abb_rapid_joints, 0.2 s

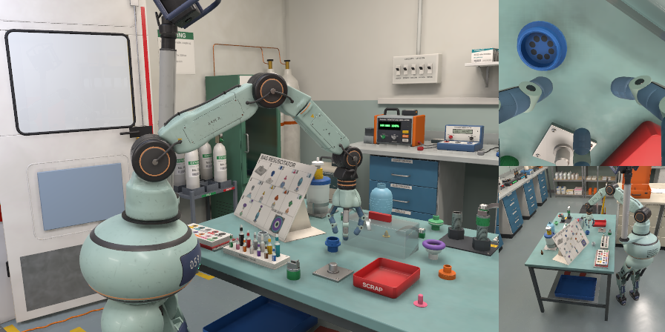R joints -30 52 78 -3 45 63, 511 301 864, -1 0 -100, 86 -51 -1, 60, tips 0 -38 147, 33 19 147, -33 19 147. Torso joints 311. Base. Camera 514 -1104 1342, -22 96 -18, 98 22 -3
MoveAbsJ [-29.8,52.4,78.3,-3.3,45.4,62.8], vmax, fine, tool0;
g_MoveTo 59.8;
Set_thumb [0.0,-38.1,146.9];
Set_index [32.7,19.1,146.8];
Set_middle [-32.7,18.9,146.9];
Set_torso [310.8];
Set_base [0.0,0.0,0.0];

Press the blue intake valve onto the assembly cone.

MoveAbsJ [-29.8,52.2,78.5,-3.3,45.1,62.8], vmax, fine, tool0;
g_MoveTo 60.0;
Set_thumb [0.0,-38.5,146.8];
Set_index [32.4,19.2,146.9];
Set_middle [-32.5,19.4,146.9];
